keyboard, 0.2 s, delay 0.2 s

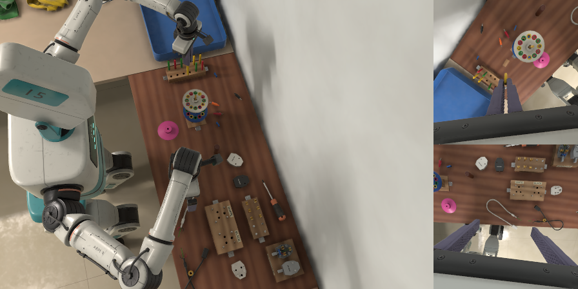R -16 1203 315, 0 100 0, 19 0 -98, 128. L -30 1249 808, 0 100 0, -43 0 -90, 7. Base. Camera 1514, 6 93 36, 100 -6 0

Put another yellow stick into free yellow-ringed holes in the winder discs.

L> d1 r5 s35 x7
